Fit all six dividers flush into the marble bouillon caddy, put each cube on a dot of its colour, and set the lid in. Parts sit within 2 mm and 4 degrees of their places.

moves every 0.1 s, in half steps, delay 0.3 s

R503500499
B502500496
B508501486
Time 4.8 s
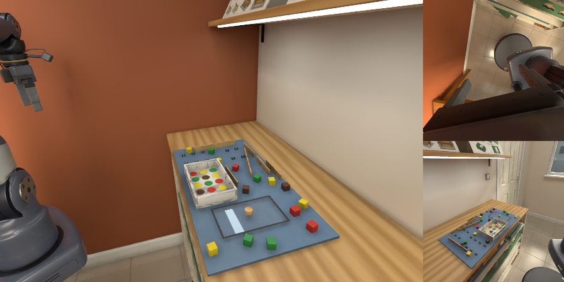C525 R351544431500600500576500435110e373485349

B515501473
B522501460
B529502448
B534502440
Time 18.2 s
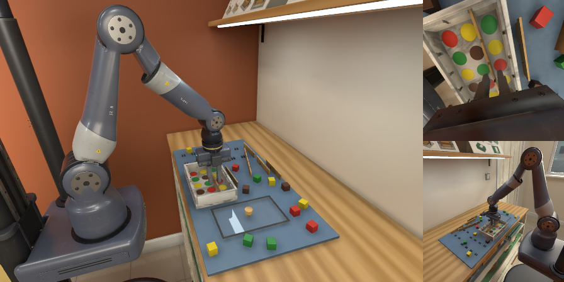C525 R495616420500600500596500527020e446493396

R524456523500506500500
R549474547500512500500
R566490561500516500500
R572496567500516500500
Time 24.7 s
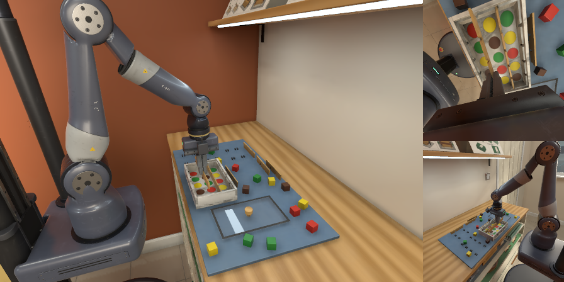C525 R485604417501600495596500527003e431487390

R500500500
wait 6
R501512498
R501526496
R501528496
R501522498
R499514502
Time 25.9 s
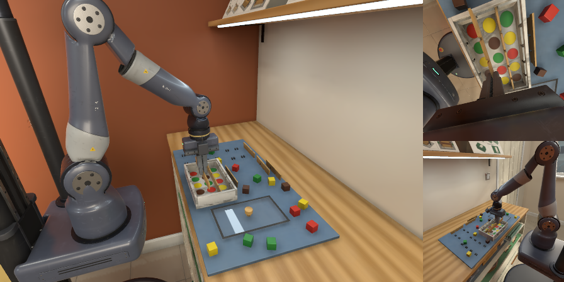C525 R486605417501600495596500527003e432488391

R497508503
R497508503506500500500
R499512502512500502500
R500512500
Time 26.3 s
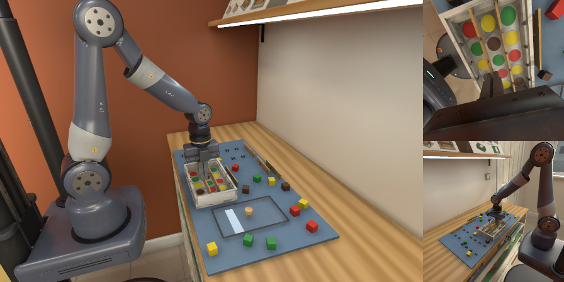C525 R486610417501600494596500527003e436489393

R500510500
R499508497
R499508497
R501510498
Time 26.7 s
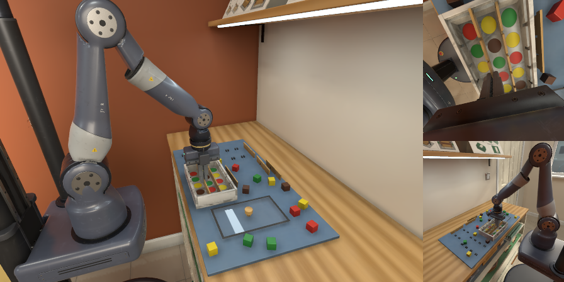C525 R486613417500600500596500527003e437489393

R501508498
hold
hold
R499502497502500501510
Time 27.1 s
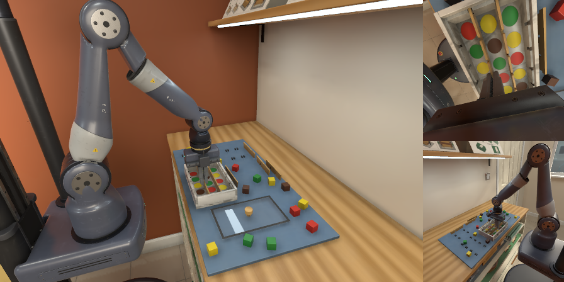C525 R486615417500600500596500527003e439490393

hold
R500500500500500500500
hold
R500484500
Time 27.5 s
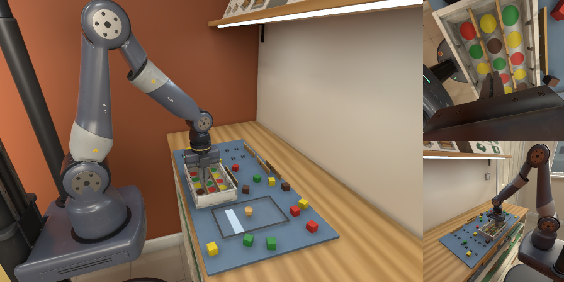C525 R486615417500600500596500527008e439490393

R499458497
R518450510
R551466530
R575486545500498500500
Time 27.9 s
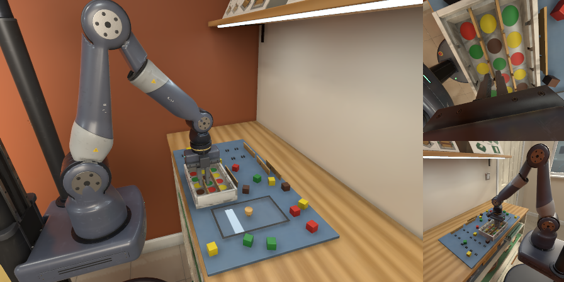C525 R486614417500600500596500527013e439490393

R580496549500496500500
R573500545
R561500538
R542502525503498499500
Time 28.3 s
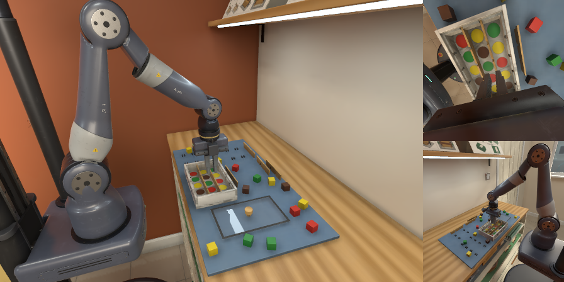C525 R495607423500600500596500527013e440491394

R524506515
R511508506
hold
hold
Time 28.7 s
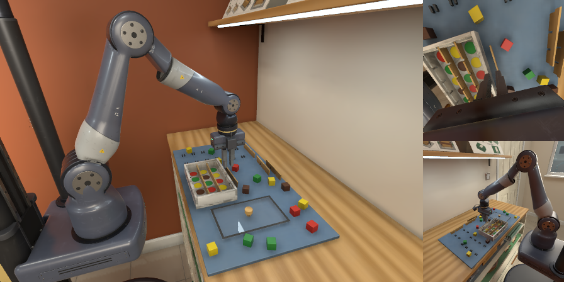C525 R509607432500600500596500529013e450496400

hold
hold
hold
hold
hold
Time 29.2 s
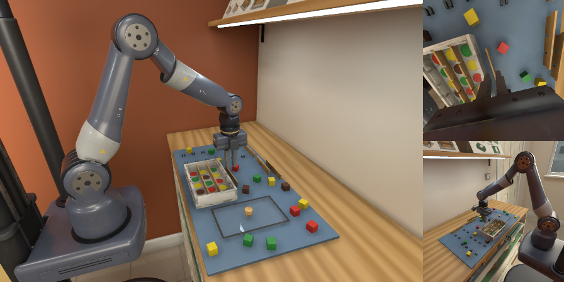C525 R510608433500600501596500529013e452497401

R498520499
R498542499
R499542497
R501530498
R499518497
R498510499
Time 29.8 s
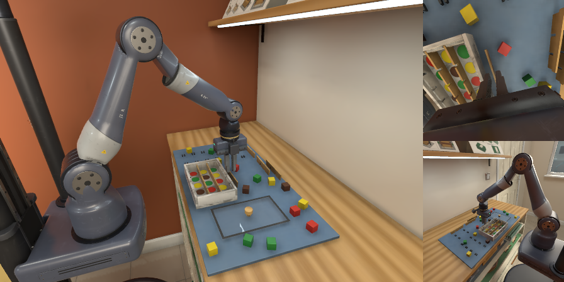C525 R510614433500600501596500529013e454498402

hold
hold
hold
R499498497498500499487
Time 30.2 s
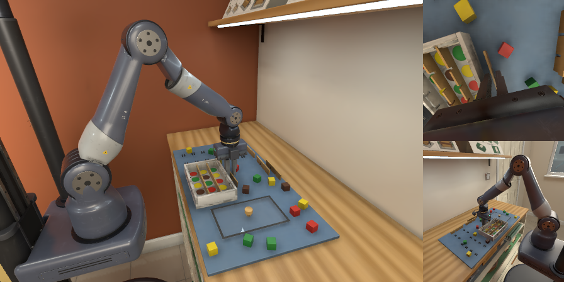C525 R510618433500600501596500529013e456500403

hold
hold
hold
R498484499
R498460499
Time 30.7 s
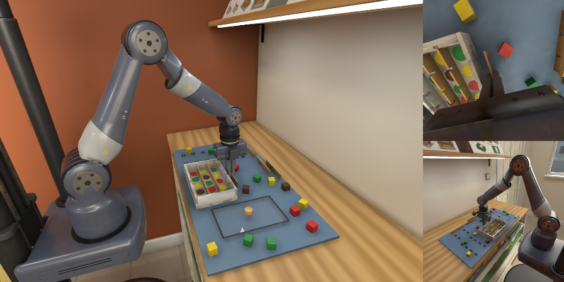C525 R510618433500600500596500529004e456500404

R498444495500508500500
R492444487500522500500
R490456482500530500500
R488472479497534501500
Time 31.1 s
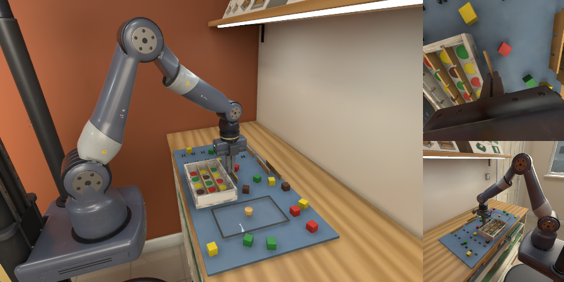C525 R510612433501600500596499529003e454499403

R486484478497536501500
R486488478497538501500
R486492478498536499500
R488494479498536499500
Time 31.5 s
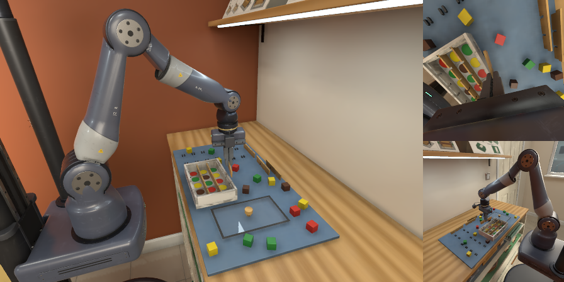C525 R508604429500600499600500506003e448495399

R486494478497536501500
R486496480497536501500
R486498480497536501500
R486498480497534501500
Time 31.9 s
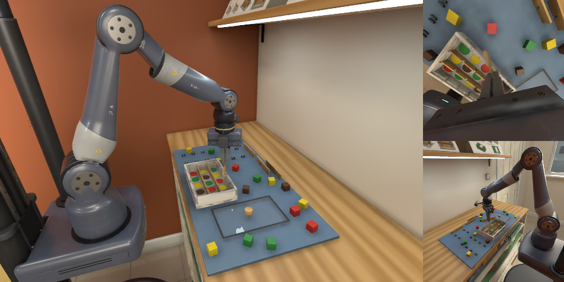C525 R505603425499600497597500478003e445493396

R488498481499534502500
R488500479499536502500
R486500478497536501500
R486498480497536501500
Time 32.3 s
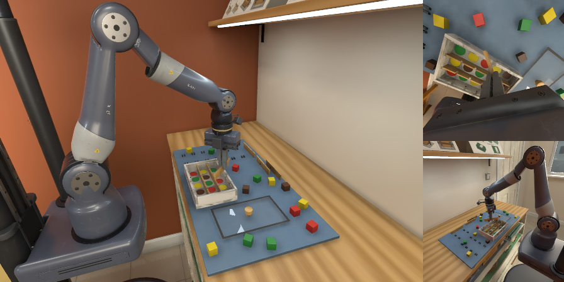C525 R502602421498600496588500452003e443492395

R486498480499536502500
R486502480499536502500
R486502480499536502500
R488500481497536501500
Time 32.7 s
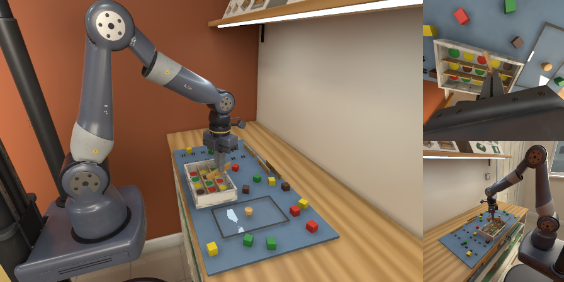C525 R500602416495600496572500430003e442491393

R486502478497536501500
R486504480499536502500
R487506483500532500500
R488508485500528500500
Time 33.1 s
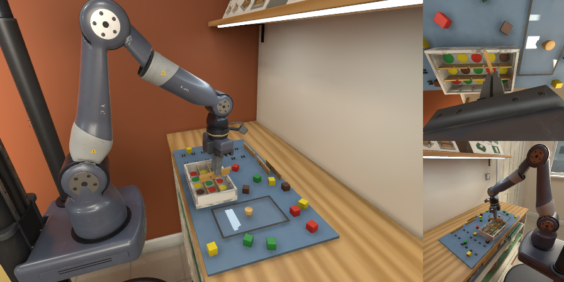C525 R497603412493600496549500413003e441490391

R493508489499520502500
R498504495
hold
hold
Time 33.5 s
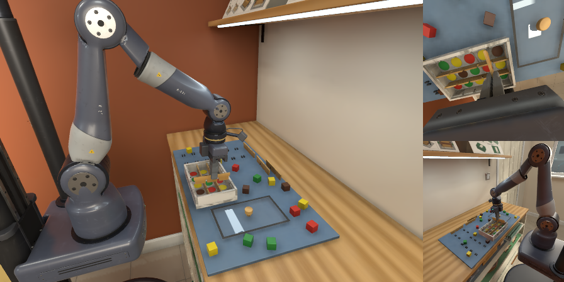C525 R494604409491600498528500404003e439489389

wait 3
R498514499
R498528499503500499500
R498528499
R501522498
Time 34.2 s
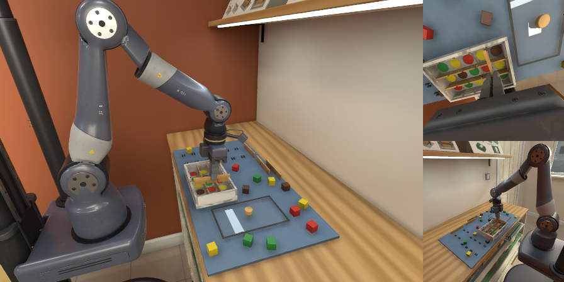C525 R494605409491600497527500404003e440490389

R503512499
R504506499
R502506501503500492500
R502510501504500482500
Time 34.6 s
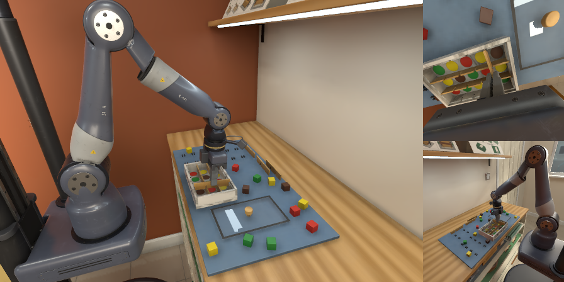C525 R494610409491600499527501404003e443491390

R500510500503500486500
R500510500
R499510497
R499510497
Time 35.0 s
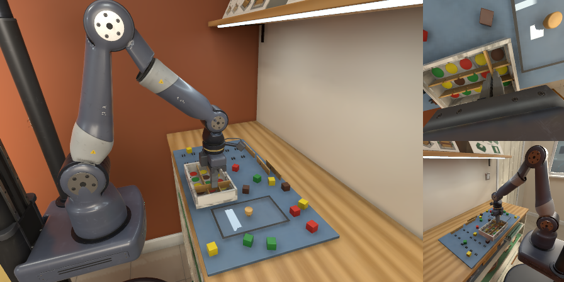C525 R495612409497600500527501404003e443491390

R498510499
R498508499
hold
hold
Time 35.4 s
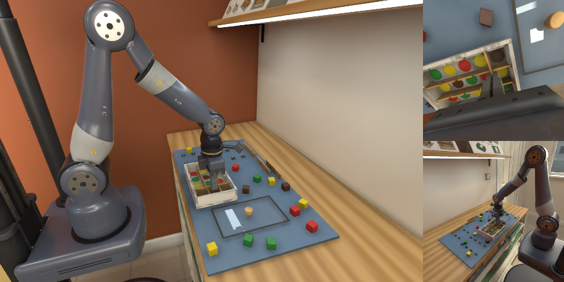C525 R495615409499600500527501404003e443491390

R498502499501500498517
hold
hold
hold
R501484498
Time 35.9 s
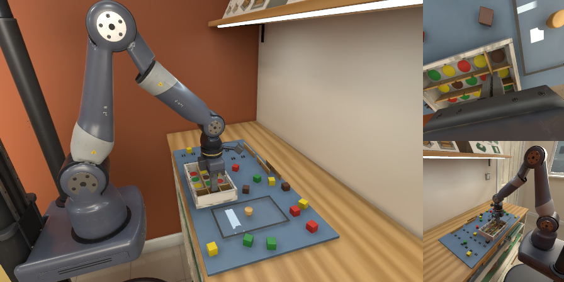C525 R494615409500600500527501404006e444491391

R501458498
R509452503500492500500
R525466509500480500500
R540484514499470502500
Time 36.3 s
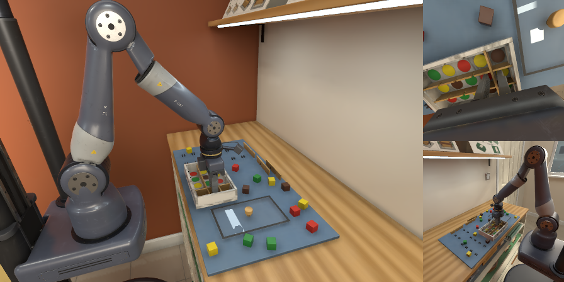C525 R494614409500600501527501404020e443491390

R546494514499466502500
R550498515500464500500
R547500516501464498500
R547500516500462500500
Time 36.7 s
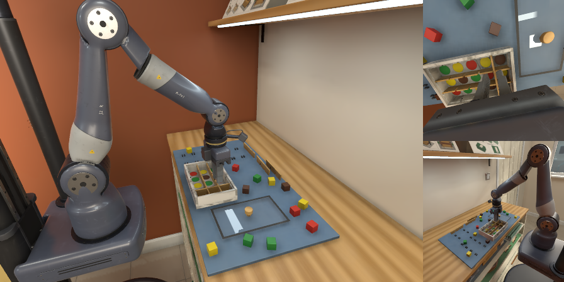C525 R499607411500600500539501408020e441490390

R549500517500462500500
R547500516501464498500
R547500516501464498500
R550498515500464500500
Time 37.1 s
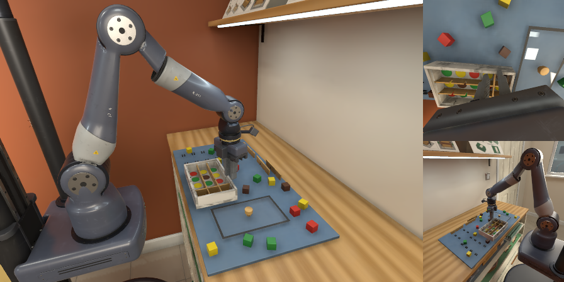C525 R510607414499600500563501423020e449494393

R550498515500464500500
R547500516500464500500
R545500516501464498500
R547498516501462498500
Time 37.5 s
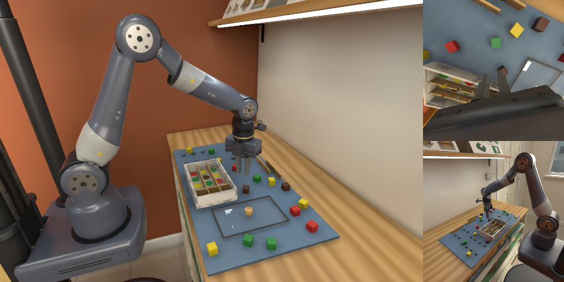C525 R521607418499600500582501443020e457498395

R549498517500462500500
R549500517500464500500
R548500515500464500500
R546498514501464498500
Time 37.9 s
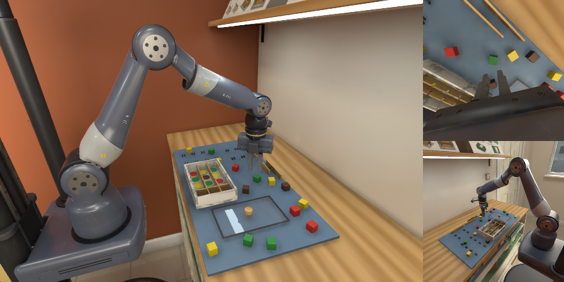C525 R532607422500600500595500468020e464503398

R547498516501464498500
R547498516500464500500
R547500516500464500500
R535504510501472498500
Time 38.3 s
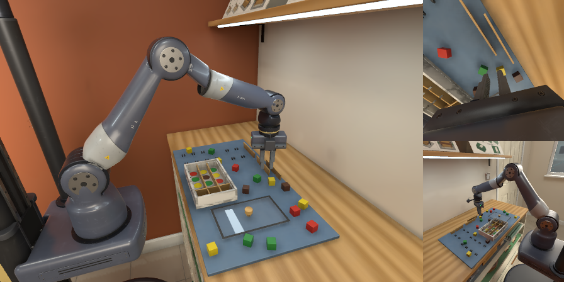C525 R543607426499600500600501496020e471510400

R515514505
R502514501
R498506499500500500500
hold
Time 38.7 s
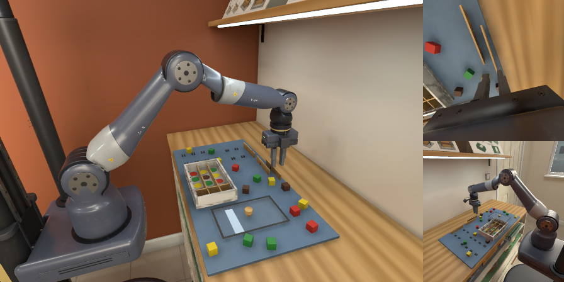C525 R552608430499600500598501521020e478518403

R499500497
hold
hold
hold
R496498499
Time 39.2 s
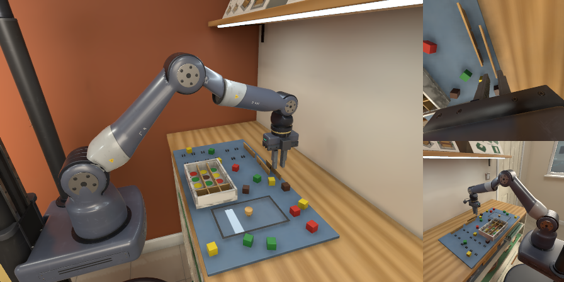C525 R553610430500600500597500523020e479519403

hold
hold
R499498497
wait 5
R500516500
R502534501
R502536501
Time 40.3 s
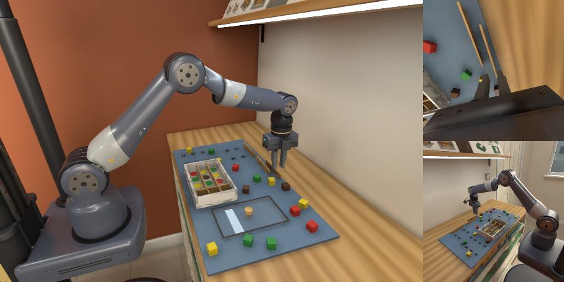C525 R553610430500600500597500522020e479519403

R500524500
R500514500
R500506500
R498502499
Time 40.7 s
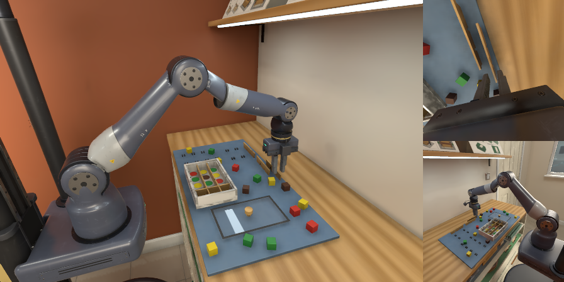C525 R553615430499600500597501522020e481522404

hold
hold
hold
R499498497502500501480
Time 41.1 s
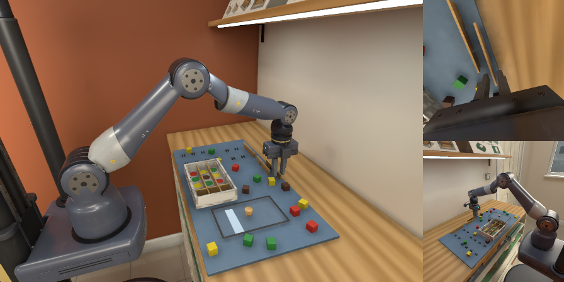C525 R553618430500600500597500522020e481523404

hold
hold
hold
hold
hold
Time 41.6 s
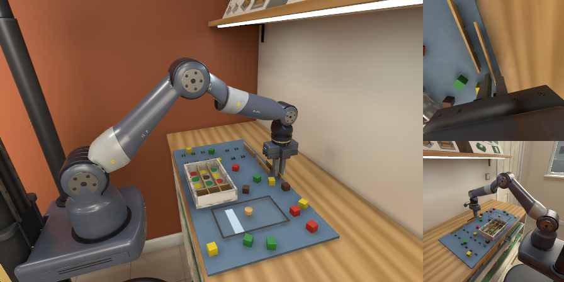C525 R553618430499600501597501522007e481523404

R498484499500502500500
R494460498500504500500
R480440495499510497500
R461432491498522499500
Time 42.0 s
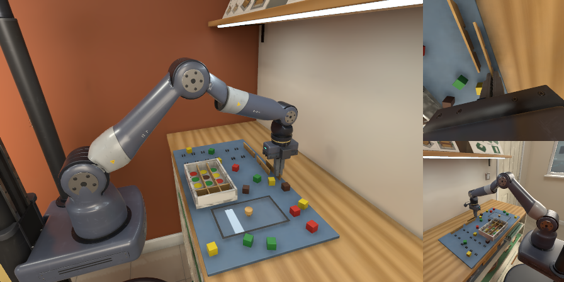C525 R553618430499600501597501522003e481523404

R447442488497532501500
R441462486497534501500
R439480485498536499500
R439490485497536501500
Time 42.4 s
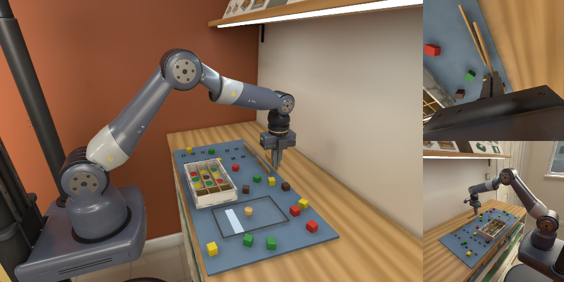C525 R549607429500600500599500513003e476515402

R441494488497534501500
R441498488497536501500
R439498487499536502500
R441498488499534502500
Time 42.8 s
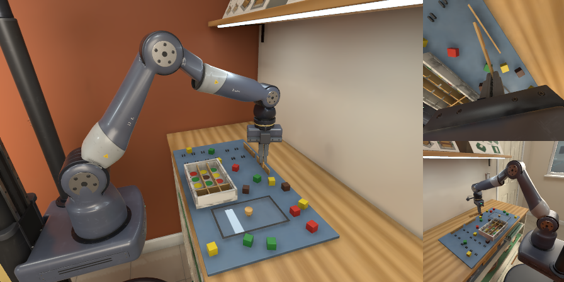C525 R536601426500600498599500486003e466505400

R439498485497536501500
R439498485497536501500
R441498488499534502500
R441498488499534502500
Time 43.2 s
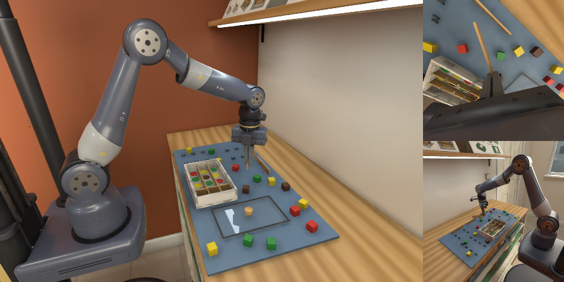C525 R524601424498600497592501460003e457499398

R439500487497536501500
R439500487497536501500
R441498488499534502500
R441498488499536502500
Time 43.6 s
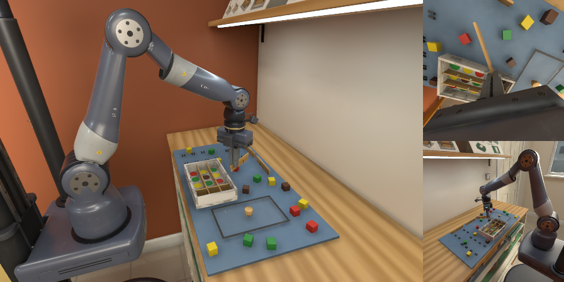C525 R511601421496600496578501437003e449494395

R441500488499536504500
R441502488499536504500
R441502488499534502500
R443504488499532502500
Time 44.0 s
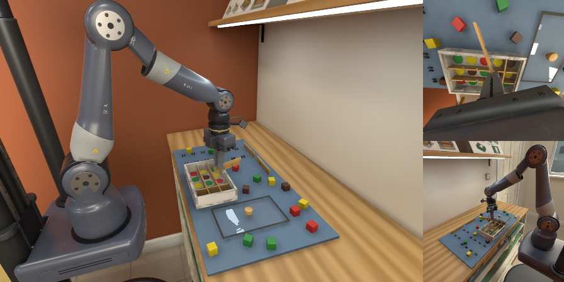C525 R498601419495600496558500418003e440490393

R455506490501526503500
R470510494501520503500
R485508495499510502500
R492504497
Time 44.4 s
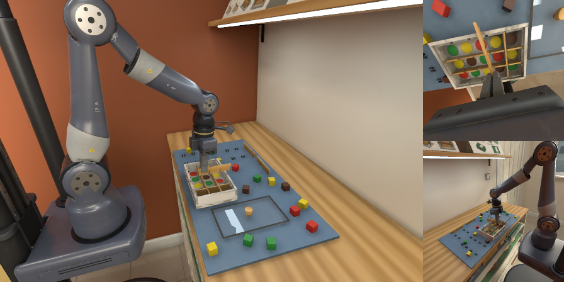C525 R485602416492600497535500406003e433488390

hold
hold
hold
hold
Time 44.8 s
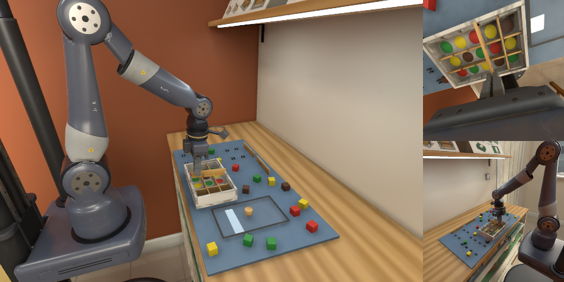C525 R480604415491600498526501403003e431487389

hold
R502500501
hold
hold
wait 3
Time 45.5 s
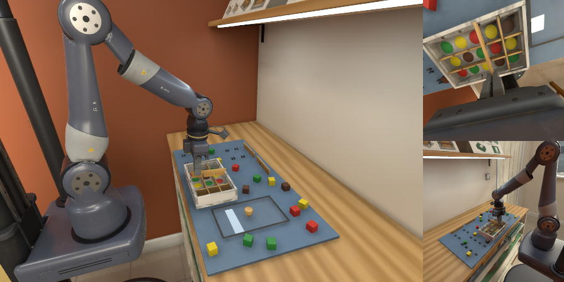C525 R481604416491600498526501403003e431487389

hold
R499514497
R499528496
R499528497
R501522498
R503512499
R504506499501500498500
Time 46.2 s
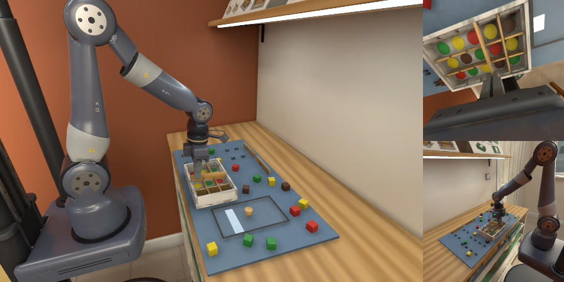C525 R481608415490600498526500403003e433488390

R504510501503500491500
R500516500504500482500
R500516500503498486500
R500512500
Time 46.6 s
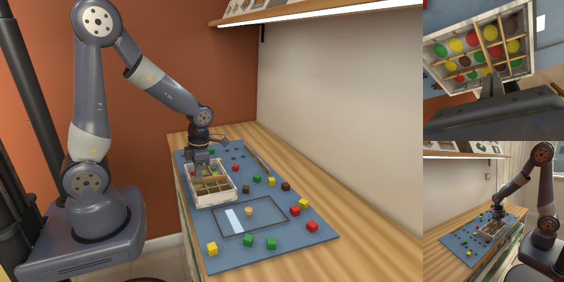C525 R481610415492600498526501403003e436489391

R499510497
R499510497
R499510497
R498508499
